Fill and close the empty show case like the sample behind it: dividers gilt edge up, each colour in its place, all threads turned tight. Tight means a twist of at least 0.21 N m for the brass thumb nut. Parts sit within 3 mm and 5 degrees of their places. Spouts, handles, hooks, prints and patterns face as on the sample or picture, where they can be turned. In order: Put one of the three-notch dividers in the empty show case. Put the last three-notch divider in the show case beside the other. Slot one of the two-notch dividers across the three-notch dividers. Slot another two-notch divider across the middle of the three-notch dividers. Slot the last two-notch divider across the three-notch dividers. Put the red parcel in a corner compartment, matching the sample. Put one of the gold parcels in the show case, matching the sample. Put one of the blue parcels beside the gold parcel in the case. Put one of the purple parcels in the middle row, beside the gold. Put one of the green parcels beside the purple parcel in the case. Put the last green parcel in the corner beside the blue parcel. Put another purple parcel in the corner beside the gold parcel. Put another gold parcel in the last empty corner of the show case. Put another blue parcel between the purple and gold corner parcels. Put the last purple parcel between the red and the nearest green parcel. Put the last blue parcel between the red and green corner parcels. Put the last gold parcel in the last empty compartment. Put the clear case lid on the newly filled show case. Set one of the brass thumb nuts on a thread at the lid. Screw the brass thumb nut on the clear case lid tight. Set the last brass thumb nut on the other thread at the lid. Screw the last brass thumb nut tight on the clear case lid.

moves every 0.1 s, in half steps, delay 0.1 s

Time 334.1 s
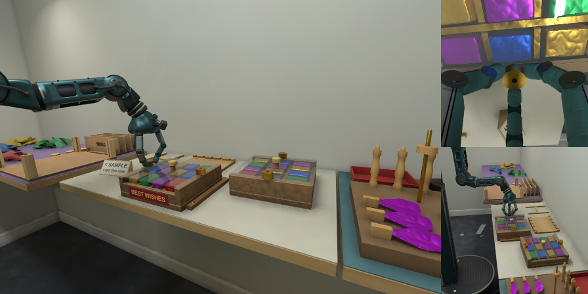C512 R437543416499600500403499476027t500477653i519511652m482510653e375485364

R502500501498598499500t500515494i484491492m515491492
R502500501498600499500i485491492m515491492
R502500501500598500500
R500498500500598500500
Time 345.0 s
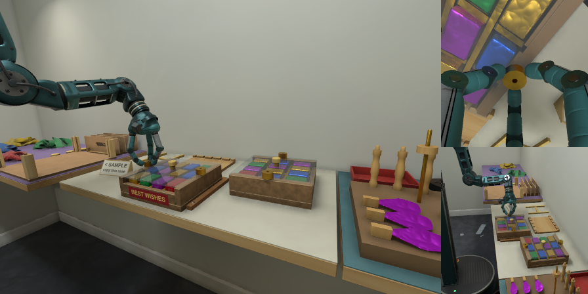C512 R437543416500600500407500536028t500479652i520512652m480511653e380485370

Rt500509496i487493495m514492494
Rt500508497i489494496m511493495
Rt500506497i493496497m508495496
R500500500500504500500
R500500500500530500500
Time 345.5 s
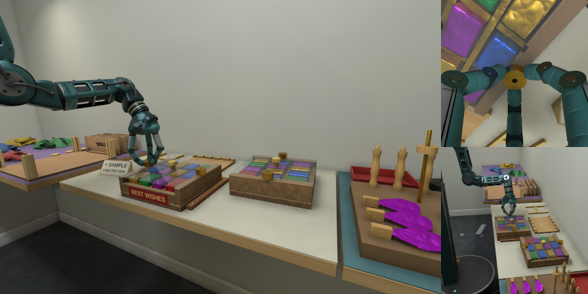C512 R437544416500600500407500537025t500480652i518511652m482510652e380485370

R500500500500562500500i493495497
R500500500500576500500t500507497i491495496m510494495
R500500500500580500500t500506497i492495496m509495496
R500500500499580502500t500502499i497498499m503498499
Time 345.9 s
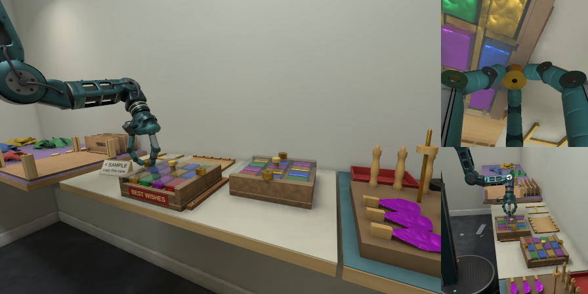C512 R437544416500600500431500573024t500479651i518510652m482510652e385483377

R500498500499572502500t500499500i501500500m499501500
R500498500500518500500t500499500i501501500m498501500
R500498500500454500500t500499500i502501500m498501500
R498498499500420500500t500499500m498501500
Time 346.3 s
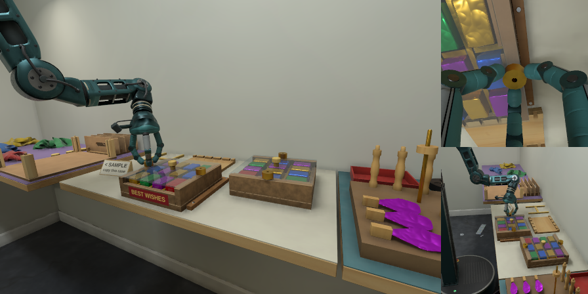C512 R437544416500600500455500589028t500477652i520511652m481511652e387482379

R498498499500412500500t500499500i501501500
R500500500500412500500m498501500
R502500501500412500500t500501501i499499501m501499501
R500502500500414500500t500504501i497498501m503498501
